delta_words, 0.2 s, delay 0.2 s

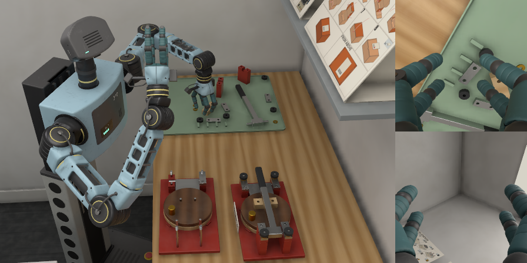R -113 602 1163, -2 -75 66, 2 -66 -75, 99, tips 19 -58 131, 19 58 131, -19 58 131, -19 -58 131. L 22 1164 1613, 0 100 -2, -57 2 82, 41, tips 18 29 131, 19 -29 131, -19 -29 131, -19 29 131. Base. Camera 1282, 0 63 78, 100 0 0

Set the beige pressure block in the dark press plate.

R right 0 open 1t500500500i500500500m500499500 L right 23 down 9 away 123 tipaway 1 ccw 21 open 1t500500500i500500500m500500500r500500500
